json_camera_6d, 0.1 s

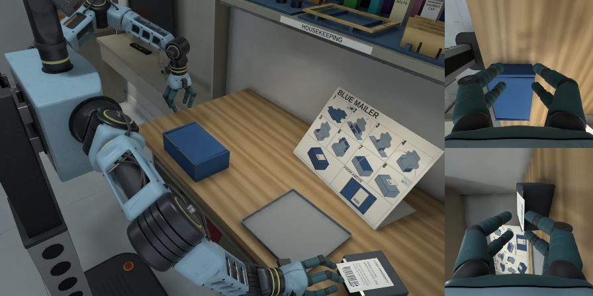R 260 307 772, 97 3 25, -17 79 58, 19, tips 19 -18 130, 19 17 130, -19 17 130, -19 -18 130. L -163 -167 1254, -5 79 61, 81 -33 49, 44, tips 18 30 131, 19 -31 132, -19 -31 131, -19 31 131. Base. Camera 1642, 4 -79 -61
{"right": {"position": [0.260, 0.307, 0.772], "rotation": [0.178, 0.606, -0.775, -0.175, 0.795, 0.581], "gripper": 0.019, "thumb": [0.019, -0.018, 0.130], "index": [0.019, 0.017, 0.130], "middle": [-0.019, 0.017, 0.130], "ring": [-0.019, -0.018, 0.130]}, "left": {"position": [-0.163, -0.167, 1.254], "rotation": [-0.586, -0.516, 0.624, 0.809, -0.330, 0.487], "gripper": 0.044, "thumb": [0.018, 0.030, 0.131], "index": [0.019, -0.031, 0.132], "middle": [-0.019, -0.031, 0.131], "ring": [-0.019, 0.031, 0.131]}, "base": [0.000, 0.000, 0.000]}

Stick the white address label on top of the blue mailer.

{"right": {"position": [0.278, 0.316, 0.785], "rotation": [0.184, 0.606, -0.774, -0.130, 0.795, 0.592], "gripper": 0.010, "thumb": [0.019, -0.017, 0.130], "index": [0.019, 0.014, 0.129], "middle": [-0.019, 0.014, 0.130], "ring": [-0.019, -0.015, 0.129]}, "left": {"position": [-0.163, -0.167, 1.254], "rotation": [-0.586, -0.516, 0.624, 0.809, -0.329, 0.487], "gripper": 0.023, "thumb": [0.018, 0.018, 0.131], "index": [0.019, -0.018, 0.132], "middle": [-0.019, -0.019, 0.131], "ring": [-0.019, 0.019, 0.131]}, "base": [0.000, 0.000, 0.000]}
